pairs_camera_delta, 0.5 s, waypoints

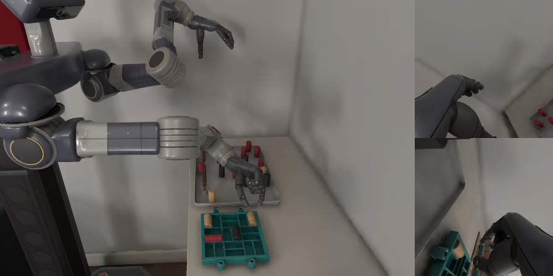R 131 184 823, 5 91 -42, 99 -9 -7, 12, tips 15 28 125, 15 66 125, 6 43 74, -10 40 66, -21 39 59. L 30 -319 1042, 33 80 50, -94 24 24, 96, tips 15 12 123, 21 -106 124, 4 -106 125, -13 -107 122, -28 -104 102. Base. Camera 1471, -2 -89 -45

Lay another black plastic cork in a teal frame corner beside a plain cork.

R: position x=+1 y=-40 z=+51 rotation rx=+31.2 ry=+2.3 rz=-1.0 grip=+4 thumb thumb_x=+0 thumb_y=-3 thumb_z=+0 index index_x=+0 index_y=+3 index_z=+0 middle middle_x=+0 middle_y=+0 middle_z=+0 ring ring_x=+0 ring_y=+0 ring_z=+0 little little_x=+0 little_y=+0 little_z=+0 | base forward=+0 left=+0 turn_left=+0.0
